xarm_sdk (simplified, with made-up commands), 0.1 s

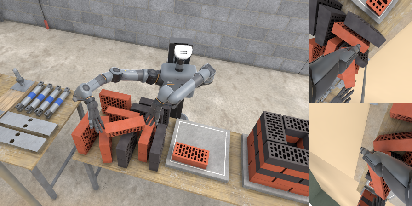R 647 -473 466, 61 79 1, 16 -11 -98, 26, tips 58 103 74, 33 138 102, 6 153 101, -22 148 93. L 614 -211 431, 77 -54 -35, 45 7 89, 28, tips 58 -103 74, 33 -143 97, 6 -153 101, -22 -148 93. Base. Camera 1425 -172 1455, -69 0 -72, -5 100 5
right.set_servo_cartesian([647.3, -473.3, 466.0, -89.4, -11.1, -37.8])
right.set_gripper_position(234)
right.move_thumb(58.1, 103.0, 73.6)
right.move_index(32.8, 138.4, 101.9)
right.move_middle(5.6, 153.5, 101.0)
right.move_ring(-22.3, 147.6, 92.6)
left.set_servo_cartesian([613.7, -211.1, 431.1, 111.5, 17.4, 61.5])
left.set_gripper_position(250)
left.move_thumb(57.9, -103.1, 74.2)
left.move_index(33.3, -142.8, 96.7)
left.move_middle(5.6, -152.9, 101.4)
left.move_ring(-22.3, -147.5, 92.7)
base.move(0.0, 0.0, 0.0)

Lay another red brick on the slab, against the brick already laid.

right.set_servo_cartesian([646.7, -451.4, 478.1, -85.4, -5.6, -38.8])
right.set_gripper_position(241)
right.move_thumb(58.2, 102.9, 73.6)
right.move_index(32.9, 142.8, 96.3)
right.move_ring(-18.8, 116.5, 117.9)
left.set_servo_cartesian([618.4, -216.7, 444.2, 108.4, 22.3, 65.8])
left.set_gripper_position(249)
left.move_thumb(58.3, -102.9, 73.6)
left.move_index(33.0, -142.4, 96.7)
left.move_middle(5.6, -153.4, 100.8)
left.move_ring(-18.3, -116.4, 118.1)
base.move(-2.8, -0.1, 4.4)
